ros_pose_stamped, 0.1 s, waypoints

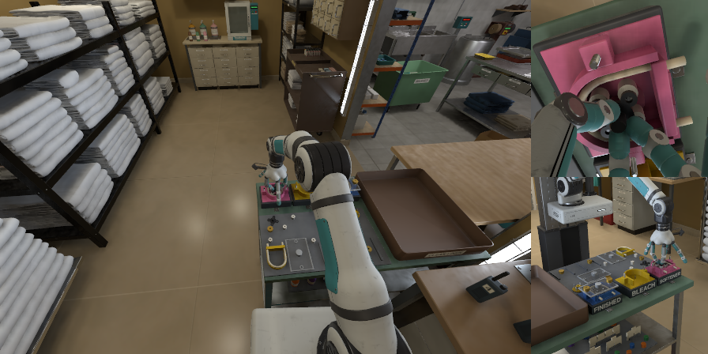R 710 123 935, 1 -1 -100, 41 -91 1, 10, tips 0 -13 146, 100 -33 139, 7 10 147, -8 11 146, -98 -32 140. Base. Camera 26 186 1673, 72 -2 -70, -2 -100 0
pose: {position: {x: 0.7099, y: 0.1229, z: 0.9351}, orientation: {x: 0.978, y: 0.210, z: 0.004, w: 0.005}}
gripper: {position: 0.0103}
thumb: {thumb_x: 0.0000, thumb_y: -0.0131, thumb_z: 0.1463}
index: {index_x: 0.1004, index_y: -0.0330, index_z: 0.1394}
middle: {middle_x: 0.0073, middle_y: 0.0101, middle_z: 0.1466}
ring: {ring_x: -0.0084, ring_y: 0.0112, ring_z: 0.1464}
little: {little_x: -0.0975, little_y: -0.0318, little_z: 0.1402}
base: {forward: 0.0000, left: 0.0000, turn_left: 0.000}

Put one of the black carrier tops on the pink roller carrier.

pose: {position: {x: 0.7099, y: 0.1229, z: 0.9330}, orientation: {x: 0.978, y: 0.210, z: 0.006, w: 0.000}}
gripper: {position: 0.0000}
thumb: {thumb_x: 0.0000, thumb_y: -0.0086, thumb_z: 0.1437}
index: {index_x: 0.1002, index_y: -0.0330, index_z: 0.1394}
middle: {middle_x: 0.0044, middle_y: 0.0064, middle_z: 0.1446}
ring: {ring_x: -0.0063, ring_y: 0.0083, ring_z: 0.1446}
little: {little_x: -0.0972, little_y: -0.0318, little_z: 0.1404}
base: {forward: 0.0004, left: 0.0000, turn_left: 0.000}
